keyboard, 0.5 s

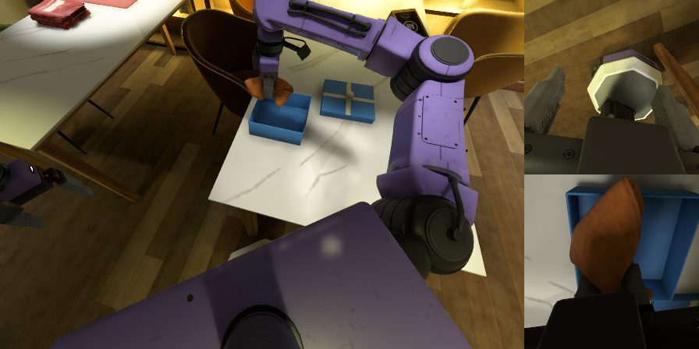R 20 405 502, 0 100 0, 6 0 100, 19. L -448 401 126, 0 100 0, 74 0 67, 94. Base. Head -23 63. Camera 1314, 0 89 45, 100 0 0

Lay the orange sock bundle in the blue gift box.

R> d39 f2 w17 e9 x2
